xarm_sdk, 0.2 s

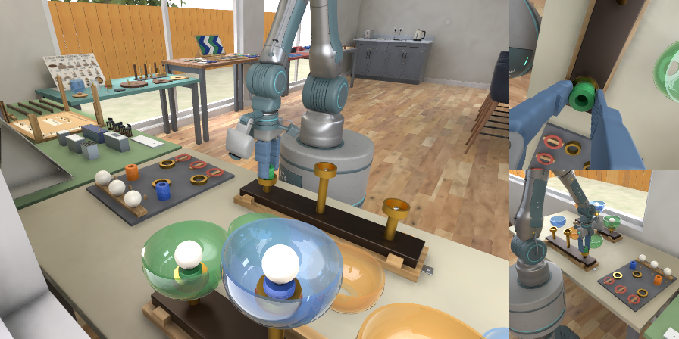R 362 166 110, 0 0 -100, 86 51 0, 36. Base. Camera 737 805 484, -43 -79 -44, -88 47 1
arm.set_servo_cartesian([362.2, 166.3, 109.8, -179.8, 0.0, 120.4])
arm.set_gripper_position(342)
base.move(0.0, 0.0, 0.0)

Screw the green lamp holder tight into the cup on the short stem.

arm.set_servo_cartesian([363.4, 165.0, 109.7, -180.7, 0.2, 116.1])
arm.set_gripper_position(257)
